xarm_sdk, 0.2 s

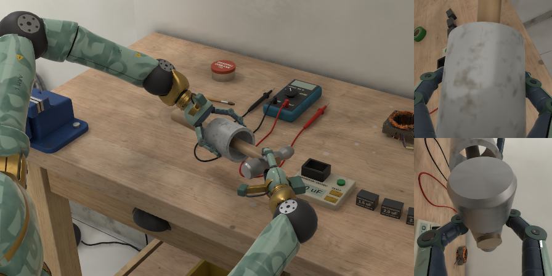R 484 226 1023, -1 100 -3, 0 3 100, 11, tips 0 -10 95, 0 12 96. L 443 321 1014, 65 -54 -54, -76 -46 -45, 57, tips 0 35 96, 0 -33 97. Camera 233 -713 1691, 14 83 -54, 98 -18 -3
right.set_servo_cartesian([483.9, 226.2, 1023.1, 91.5, 0.0, -179.4])
right.set_gripper_position(108)
right.move_thumb(0.0, -9.9, 95.1)
right.move_index(0.0, 11.6, 95.9)
left.set_servo_cartesian([443.3, 321.4, 1013.8, -139.8, -45.3, -89.8])
left.set_gripper_position(586)
left.move_thumb(0.0, 35.2, 96.3)
left.move_index(0.0, -33.0, 96.8)

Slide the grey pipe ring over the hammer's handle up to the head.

right.set_servo_cartesian([476.6, 239.4, 1021.8, 91.3, -0.1, -179.4])
right.set_gripper_position(0)
right.move_thumb(0.0, 17.2, 76.1)
right.move_index(0.0, -26.3, 56.0)
left.set_servo_cartesian([456.4, 293.3, 1018.5, -141.0, -45.5, -88.9])
left.set_gripper_position(433)
left.move_thumb(0.0, -2.7, 84.0)
left.move_index(0.0, 17.0, 69.8)
